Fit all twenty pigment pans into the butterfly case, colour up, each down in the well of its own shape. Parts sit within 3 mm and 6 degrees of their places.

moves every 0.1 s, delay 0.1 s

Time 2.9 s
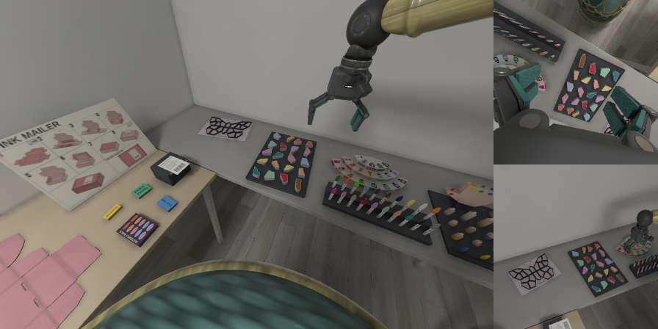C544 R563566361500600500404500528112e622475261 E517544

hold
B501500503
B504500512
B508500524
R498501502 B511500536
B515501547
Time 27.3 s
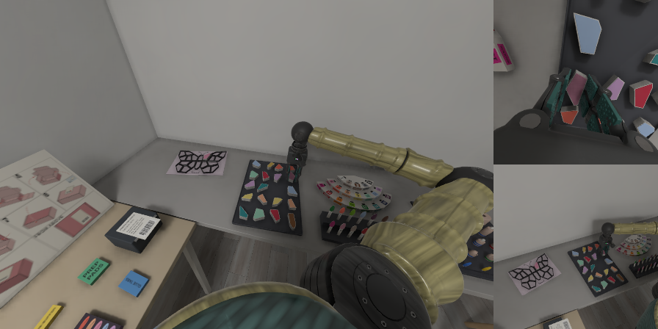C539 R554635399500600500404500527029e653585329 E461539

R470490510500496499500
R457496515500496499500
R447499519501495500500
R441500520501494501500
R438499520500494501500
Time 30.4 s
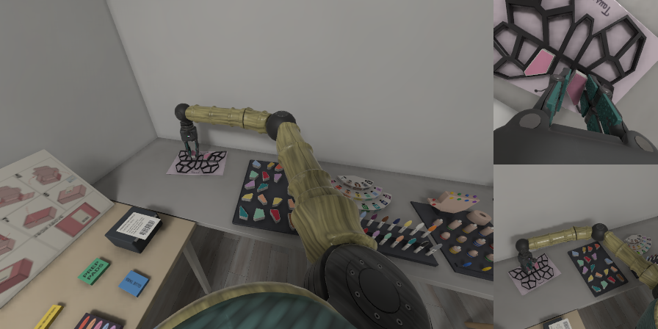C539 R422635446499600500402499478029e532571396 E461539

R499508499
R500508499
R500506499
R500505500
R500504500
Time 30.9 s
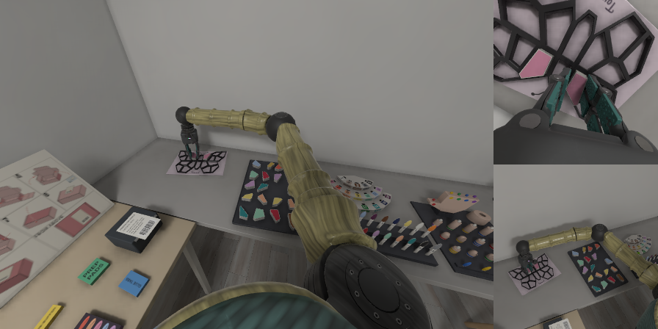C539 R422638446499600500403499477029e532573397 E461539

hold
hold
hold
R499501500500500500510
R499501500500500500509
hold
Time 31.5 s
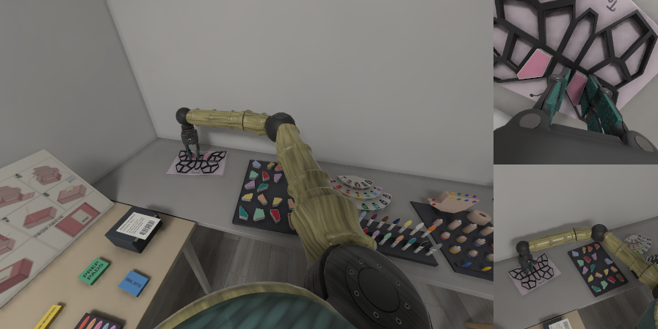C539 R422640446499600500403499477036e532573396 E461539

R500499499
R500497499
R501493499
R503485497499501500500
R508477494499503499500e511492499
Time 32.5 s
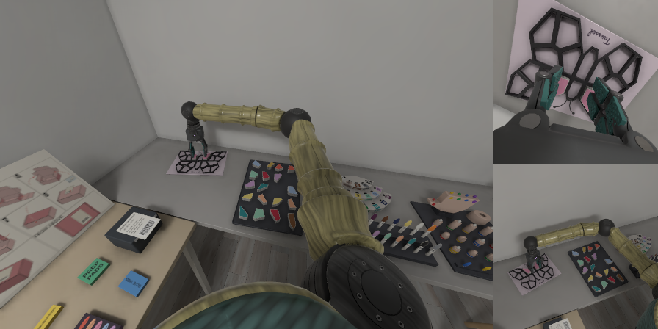C539 R435630436499600497400499492056e546569396 E461539

R548500465496513500500e556503492
R549500465496513500500e557502489
R549500464495513500500e554503487
R549500464495514500500e555505484
R549500464495514500500e555505481
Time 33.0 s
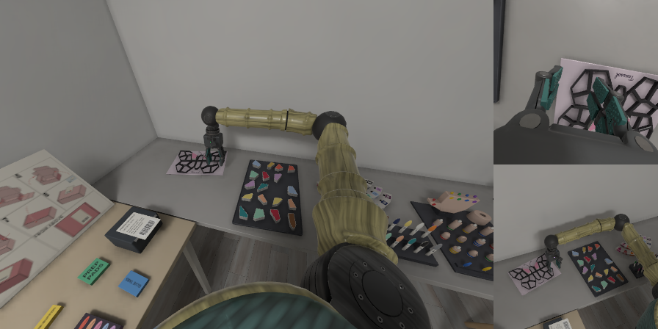C539 R461630418497600491401499516056e576570391 E461539

R549500465495513500500e555505478
R549500465496513501500e554508475
R549500464496513501500
R549500464495514501500
R549500464495514501500
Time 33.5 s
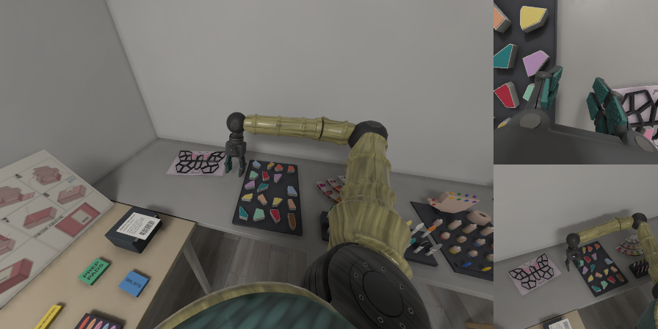C539 R487630399492599486409499540056e605573378 E461539

R549500465496513501500
R548500465496513501500
R548499464496513502500
R548500464496513502500
R548500465497513502500
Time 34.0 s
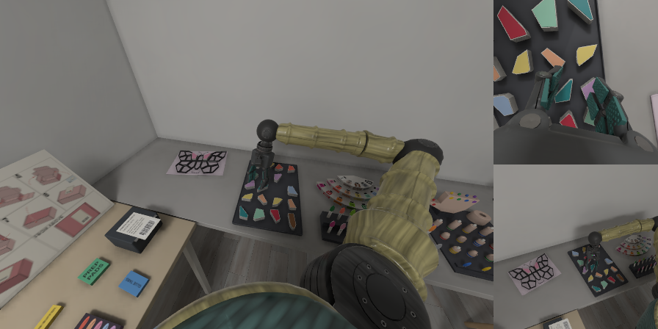C539 R513630380485597483421499562056e634578355 E461539

R545500467497513502500e542513441
R542501469497514501500e537510441
R537502473497514501500
R531503478498513502500
R525504482498512501500
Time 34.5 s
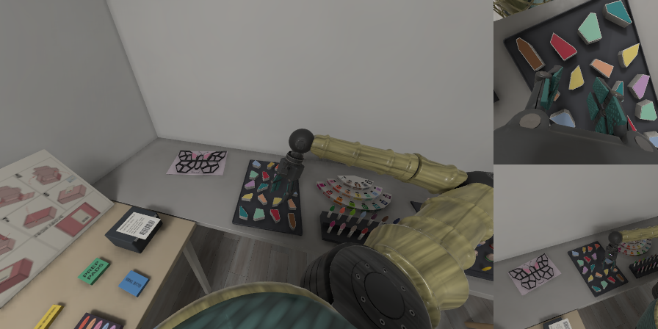C539 R535631364477596484440499580056e656585324 E461539

R519505486498511501500
R513504491499508500500
R508503494500505500500
R504502497500503500500
hold
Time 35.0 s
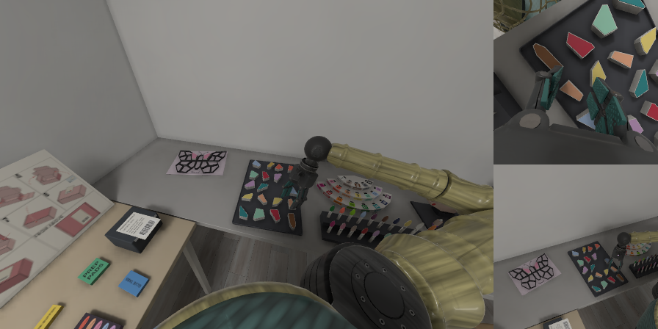C539 R544633359473595486453499588056e663588306 E461539

hold
R499500500
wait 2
R499502500
R499505500
R500509500
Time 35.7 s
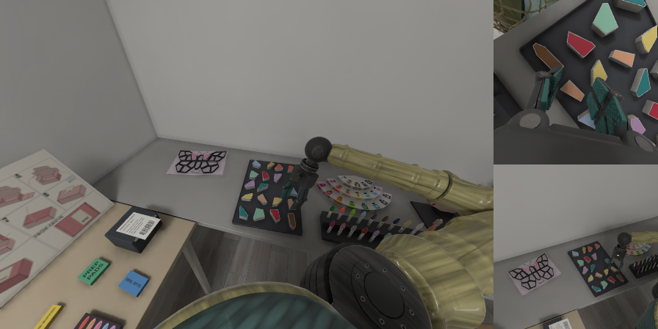C539 R544633359473595486453499588056e663588305 E461539

R500510500
R499509499
R499506499
R500503500
hold
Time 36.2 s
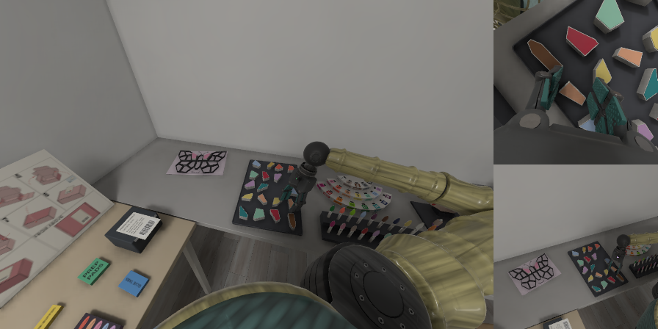C539 R543638359473595486453499588056e663588305 E461539

hold
R499499499500500500486
hold
R500500500
R500500500
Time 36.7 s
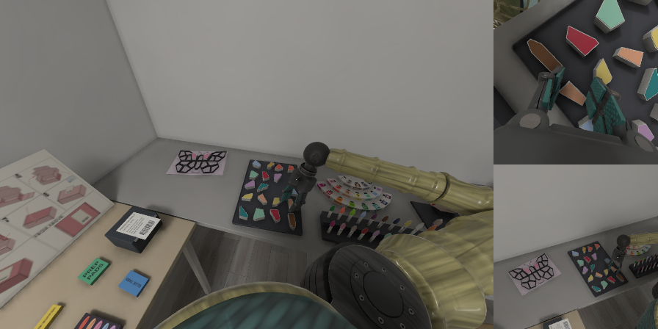C539 R543638359473595486453499588049e663588305 E461539

hold
hold
R500495500500500500490
R499489500
R496481502
R492476504
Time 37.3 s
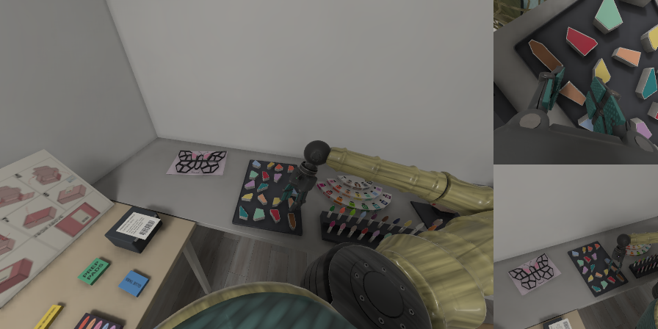C539 R544636359473595486453499588049e663588305 E461539

R484480510
R474489516
R463496523
R456499528
R451500531
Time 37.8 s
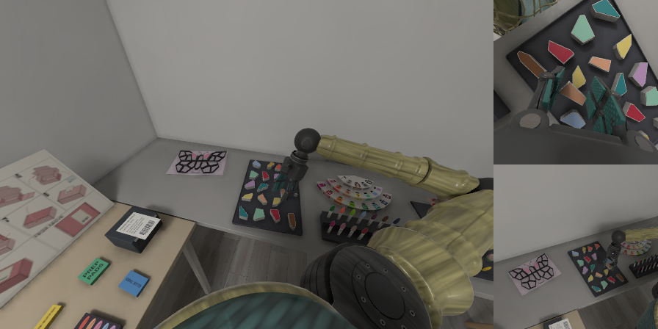C539 R533628366473595486453500588049e657585322 E461539

R448500532
R447500533
R448500533
R448500533
R448500533
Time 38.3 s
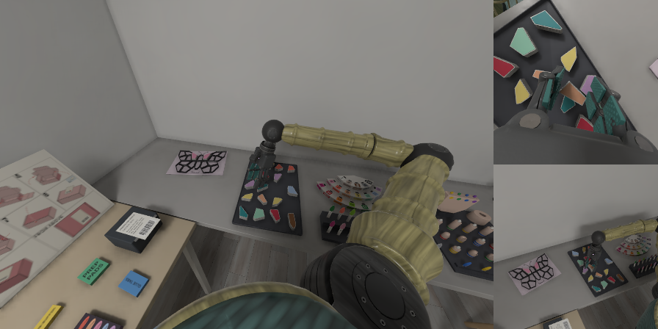C539 R506628383473595485453500588049e636579354 E461539

R447500533
R447500533e452494538
R448500533
R448500533
R447499534
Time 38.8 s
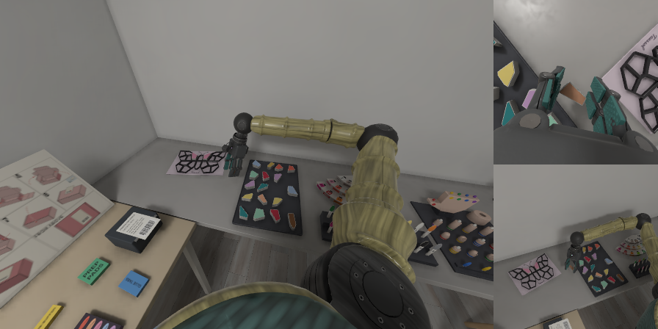C539 R478628401473595485453501588049e609574376 E461539

R447499534e447497526
R448499533502499501500
R448500533
R448500534e443496518
R449500533e444500515
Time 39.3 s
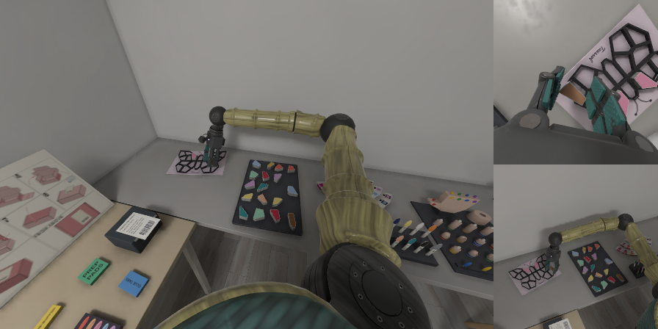C539 R449628419473595485452500588049e580571390 E461539

R450500532e445502512
R453500531e446499509
R457501528e450500506
R462501524e454501504
R470504520e463503502
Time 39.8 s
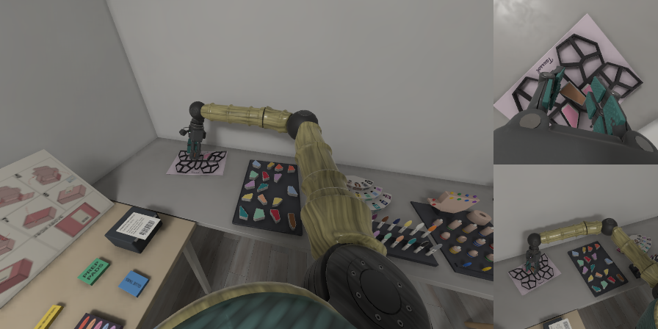C539 R423628435473595485452500588049e550571396 E461539

R477505517501500500500e469505501
R483507512
R488507509
R494506505
R498503502
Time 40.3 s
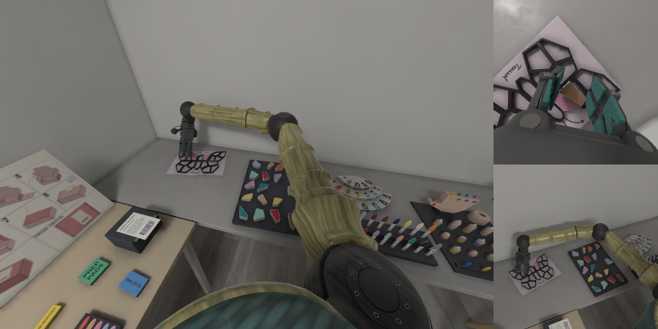C539 R411632444473595486452500587049e534573396 E461539

R499502500
hold
hold
hold
R501502499
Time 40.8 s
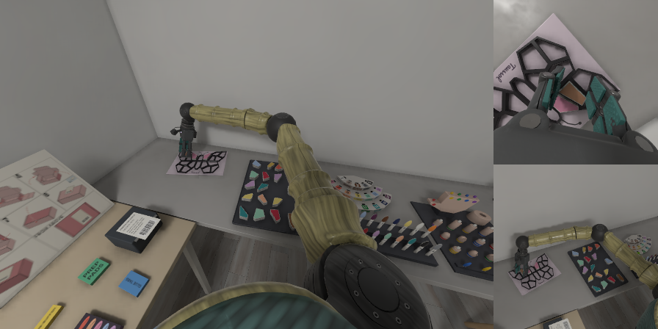C539 R410633444473595486452499588049e533573396 E461539

R501504499
R500507499
R500508499
R499508499
R500506500
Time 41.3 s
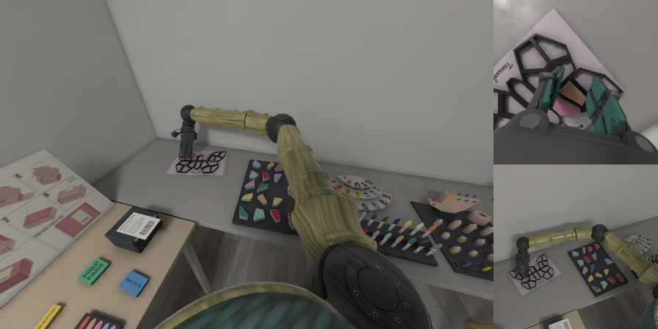C539 R411636444473595486452499587049e533574396 E461539

R500504500
R500502499
R500501499
hold
hold
R500500500500500500510
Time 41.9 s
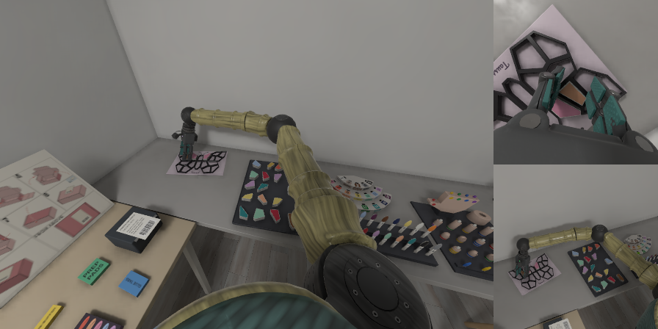C539 R411638444473595486452499588049e533575397 E461539

hold
hold
R499499499
R499497499
R500493499
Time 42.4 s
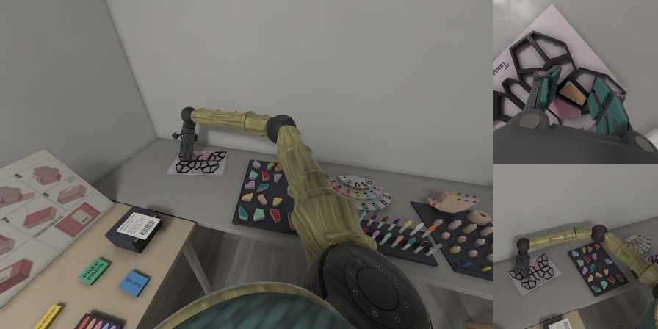C539 R410638444473595486452499588059e533575396 E461539

R503487497501497500500e505498500
R507480493501492500500
R515481486501485499479
R524488479501477498500
R533496471501469497500e526499499
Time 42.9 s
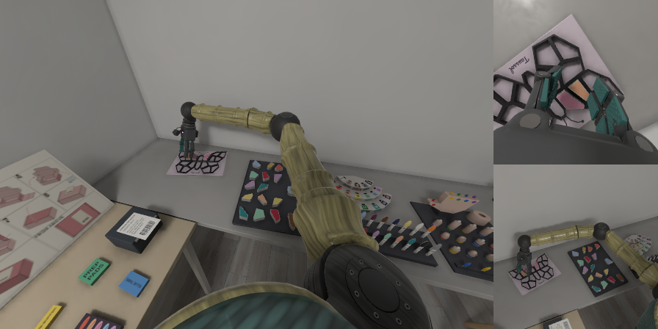C539 R415631440476596483438498578049e537572397 E461539

R540499465502464497500e531500499
R545500461503461497500e536499498
R548499459504461497500e538499497
R548500458504460498500e541499495
R548500458504460498500e542498493
